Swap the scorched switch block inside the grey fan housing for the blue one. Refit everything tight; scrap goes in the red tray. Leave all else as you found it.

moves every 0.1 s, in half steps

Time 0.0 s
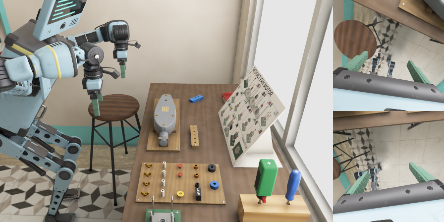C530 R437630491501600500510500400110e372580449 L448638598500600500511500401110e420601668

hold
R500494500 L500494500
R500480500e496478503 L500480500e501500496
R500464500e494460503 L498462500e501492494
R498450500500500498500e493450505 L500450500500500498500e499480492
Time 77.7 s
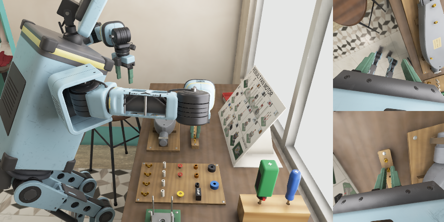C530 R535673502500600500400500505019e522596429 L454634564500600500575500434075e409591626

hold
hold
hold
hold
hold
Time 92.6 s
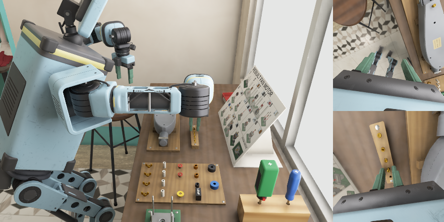C530 R536673516500600500400500505020e524598442 L454634564500600500575500434075e409591626

hold
R500488500
R500474502
R496460511
R488450524498502500500
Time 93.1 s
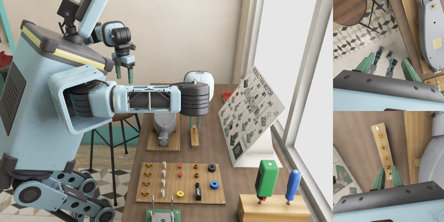C530 R536668517500600500400500505020e524596442 L454634564500600500575500434075e409591626

R478446548498504500500e501472540
R467450570500506500500e500472559
R461458581500506498500e496476576
R456466588500504498500e492480584
R454476591500504500500
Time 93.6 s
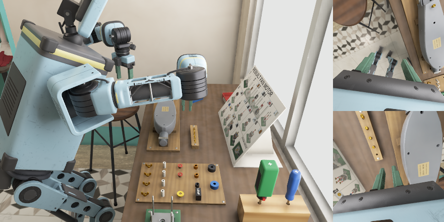C530 R527655535501600500400501510020e523589459 L454634564500600500575500434075e409591626

R454486591500506500500
R456486592500506500500
R456488592500504500500
R454494593502504500500
R454500593502504500500
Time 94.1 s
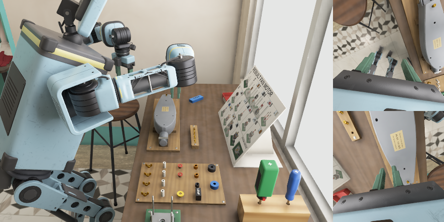C530 R514652559500600500401500514020e516589483 L453634564500600500575500434075e409591626

R457506586500506500500
R460510578
R469518560502504500500
R482524539502504498500
R493526519
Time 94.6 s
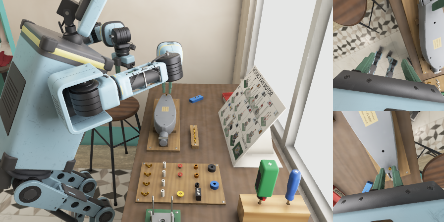C530 R505656577500600499402500519020e506593501 L453634564500600500575500434075e409591626

R497524507
R500518500
R502512498
hold
R500502500
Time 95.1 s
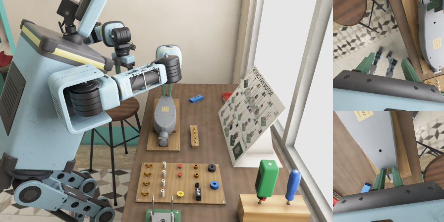C530 R505660578501600500402501519020e505595502 L454634564500600500575500434075e409591626

R500500500500500500480
hold
hold
hold
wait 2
R500496500500484500500
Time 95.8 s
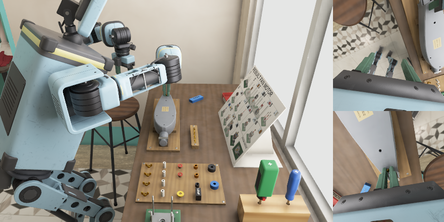C530 R505660578500600500402501519008e505595502 L453634564500600500575500434075e409591626

R500490500500470502500
R500486500500464502500
R500482500500464500500
R500470502500478500500
R502458498
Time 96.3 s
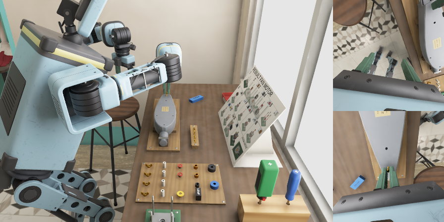C530 R505655578500600500400500491008e505593502 L454634564500600500575500434075e409591626

R509452482500502500500e511464482
R522454462500506500500
R536472437500506500500
R546490422500506500500
R548508413498506500500
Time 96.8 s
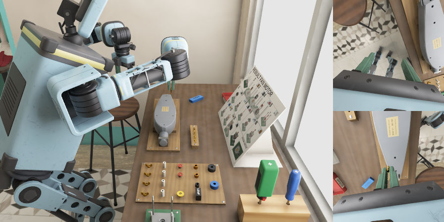C530 R512647566501600500400501495008e513587489 L454634564500600500575500434075e409591626

R547516415498506502500
R545524418500506502500
R547528417500506500500
R547534417
R544538420498504500500
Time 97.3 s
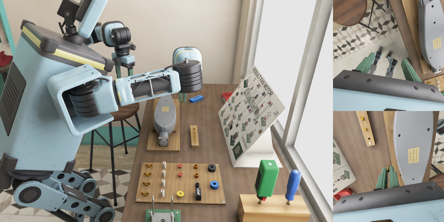C530 R525653544500600500400500500008e522589467 L454634564500600500575500434075e409591626

R542544422498506500500e513514429
R541544426500506500500
R535542440
R527536453500502500500
R517526469500502500500
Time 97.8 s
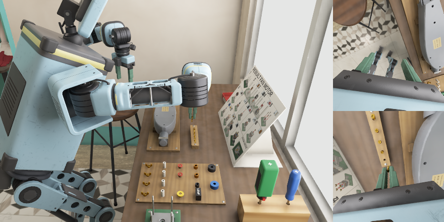C530 R535664526500600500400500504008e524594451 L454634564500600500575500434075e409591626

R511518480500502500500
R505510491
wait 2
R500500500
hold
R502502500
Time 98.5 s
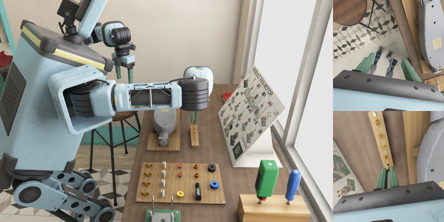C530 R536667523500600500400500505008e524595449 L454634564500600500575500434075e409591626

R502508500
R500514498
R500514498
R500514500
R500518500
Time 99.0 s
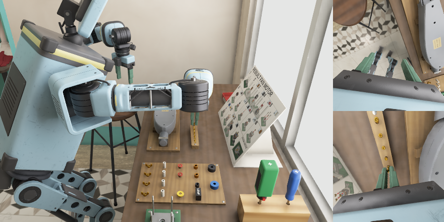C530 R536670523500600500400500505008e524597449 L453634564500600500575500434075e409591626

R500518500
R500514500
hold
R500502500
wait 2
R500500500500500500512
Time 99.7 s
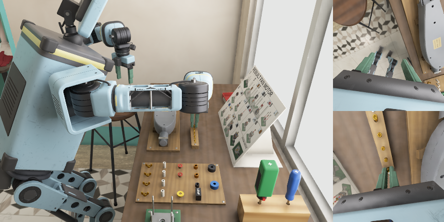C530 R536672523500600500400500505008e524598449 L454634564500600500575500434075e409591626

hold
hold
hold
hold
hold
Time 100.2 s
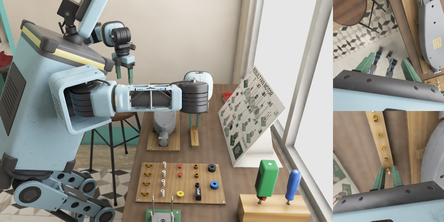C530 R536672523500600500400500505020e524598449 L454634564500600500575500434075e409591626

hold
hold
hold
hold
hold
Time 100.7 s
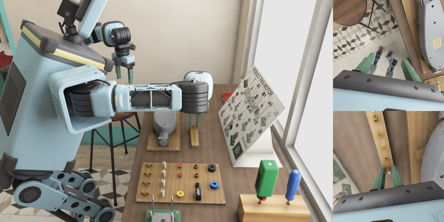C530 R536672523500600500400500505020e524598449 L454634564500600500575500434075e409591626

hold
hold
hold
hold
hold
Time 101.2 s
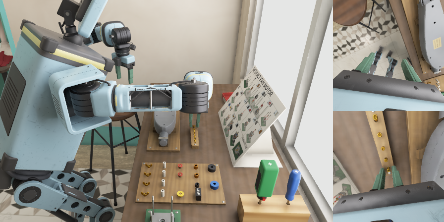C530 R536672523500600500400500505020e524598449 L454634564500600500575500434075e409591626

hold
hold
hold
hold
R500490500 L513506494500494500535
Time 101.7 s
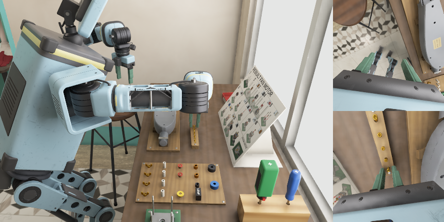C530 R536672523500600500400500505020e524598449 L454634564500600500575500434075e409591626

R500476500500500500510 L531514489500488500500
R505460503 L550522482500482500500
R511448508 L565528477500476500500
R527446516e499472516 L578534471500468500500
R540452524 L588540467500464500500
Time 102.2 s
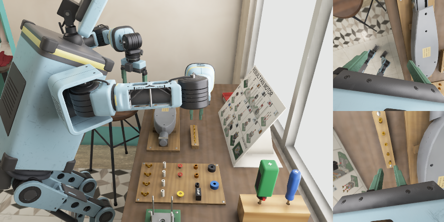C530 R539662525500600500400500505030e524593450 L468640559499600500586501450110e421594619

R542468523 L592542467500464498500
R534480519 L594540466500464498500
R518492509 L592540467500464498500
R507496503 L590538467500464498500
L579534473502468498500
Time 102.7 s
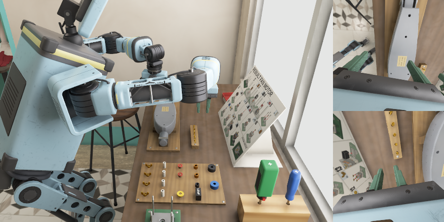C530 R546656529500600500400500505030e524592456 L492651550499600500598501481110e436599603

R500500500 L563528477502476498500
L544518483500484498500
L527512490500488498500
L513506496
L504502499500498500500
